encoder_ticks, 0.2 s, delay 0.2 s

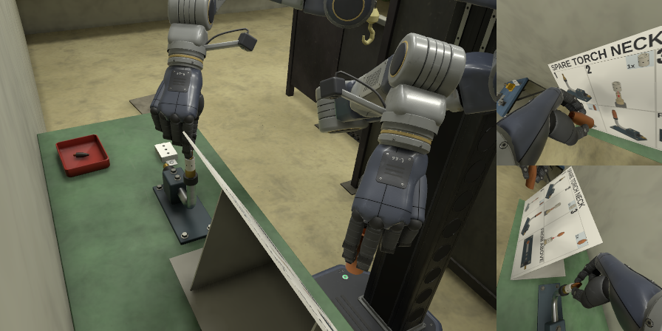R joints 41 95 -90 95 96 -53 -1, 510 -67 188, -1 0 -100, 58 81 0, 1, tips 14 35 124, 16 57 126, 6 45 62, -10 43 56, -22 42 51. L joints -55 64 63 128 -68 -92 -20, 402 269 206, 0 0 -100, -77 -64 0, 17, tips 16 -30 124, 24 -62 126, 6 -61 126, -10 -43 56, -22 -42 51. Torso joints 573. Base. Camera 720 545 607, -39 -72 -58, -89 45 4
2514,3134,1024,3125,3142,1449,2037,1,14,35,124,16,57,126,6,45,62,-10,43,56,-22,42,51,1427,2778,2760,3508,1269,998,1817,17,16,-30,124,24,-62,126,6,-61,126,-10,-43,56,-22,-42,51,573,0,0,2048

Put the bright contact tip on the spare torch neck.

2453,3221,967,3231,2845,1363,2726,0,18,46,120,18,44,121,6,45,62,-11,43,56,-21,41,52,1427,2779,2758,3509,1267,996,1816,2,18,-45,120,22,-52,123,6,-54,123,-10,-44,56,-22,-42,51,572,0,0,2048
